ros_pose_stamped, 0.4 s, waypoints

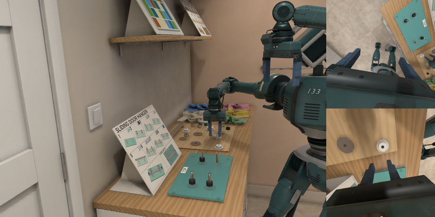R 312 -345 99, 1 1 -100, -75 67 0, 36. L 389 148 434, 0 0 -100, 0 -100 0, 110. Base. Camera 1085 823 570, -38 -90 -23, -92 40 -5
right_pose: {position: {x: 0.3124, y: -0.3453, z: 0.0988}, orientation: {x: -0.409, y: 0.912, z: 0.004, w: 0.007}}
right_gripper: {position: 0.0358}
left_pose: {position: {x: 0.3893, y: 0.1479, z: 0.4341}, orientation: {x: 1.000, y: 0.000, z: 0.000, w: 0.001}}
left_gripper: {position: 0.1100}
base: {forward: 0.0000, left: 0.0000, turn_left: 0.000}

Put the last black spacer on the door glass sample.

right_pose: {position: {x: 0.1904, y: -0.4609, z: 0.0910}, orientation: {x: -0.409, y: 0.913, z: 0.005, w: 0.005}}
right_gripper: {position: 0.0364}
left_pose: {position: {x: 0.3892, y: 0.1480, z: 0.4341}, orientation: {x: 1.000, y: 0.000, z: 0.000, w: 0.000}}
base: {forward: -0.0001, left: -0.0001, turn_left: 0.000}
